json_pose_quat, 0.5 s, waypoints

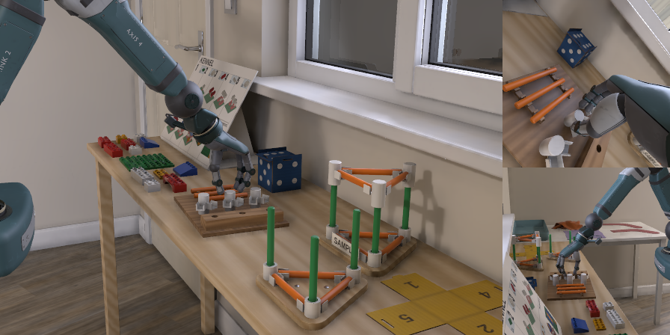R 560 180 816, 0 0 -100, 95 31 0, 30, tips 15 24 125, 24 68 126, 7 69 126. Base. Camera 285 -1147 1248, 23 93 -28, 97 -24 0
{"arm": {"position": [0.560, 0.180, 0.816], "rotation": [0.001, 0.587, 0.810, 0.001], "gripper": 0.030, "thumb": [0.015, 0.024, 0.125], "index": [0.024, 0.068, 0.126], "middle": [0.007, 0.069, 0.126]}, "base": [0.000, 0.000, 0.000]}

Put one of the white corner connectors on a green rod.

{"arm": {"position": [0.560, 0.181, 0.807], "rotation": [0.000, 0.586, 0.810, 0.002], "gripper": 0.004, "thumb": [0.015, 0.028, 0.125], "index": [0.024, 0.058, 0.126], "middle": [0.007, 0.057, 0.126]}}
